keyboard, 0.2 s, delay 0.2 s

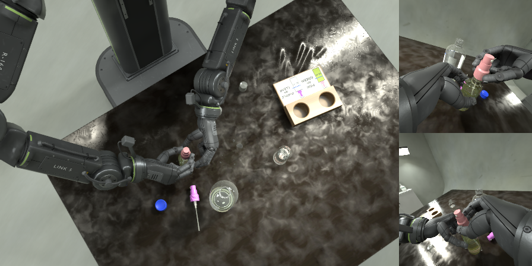R -36 1137 230, 57 54 62, 76 -6 -64, 18, tips 13 25 104, 19 55 105, 5 55 105, -8 36 47, -19 35 43. L -28 1193 230, -67 47 -58, -66 -1 75, 30, tips 12 -15 105, 20 -58 105, 5 -57 106, -9 -36 47, -18 -35 43. Base. Camera 1287, 0 97 24, 100 0 0

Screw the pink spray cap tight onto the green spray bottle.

R> a1 w1 k3 l3 x15 L> x14
